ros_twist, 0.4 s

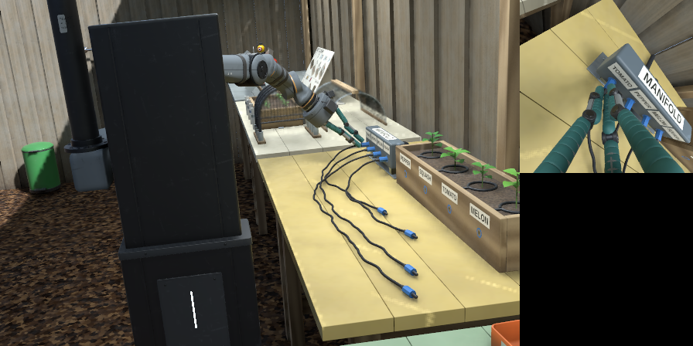R 621 -539 63, 0 -71 -70, 0 -70 71, 9. Base. Camera -1218 -89 526, 96 -6 -28, -9 -99 -9

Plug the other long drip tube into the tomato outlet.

twist: {linear: {x: 0.006, y: 0.014, z: -0.003}, angular: {x: -0.02, y: 0.00, z: 0.01}}
gripper: {position: 0.000}
cmd_vel: {linear: {x: 0.000, y: 0.000}, angular: {z: -0.002}}
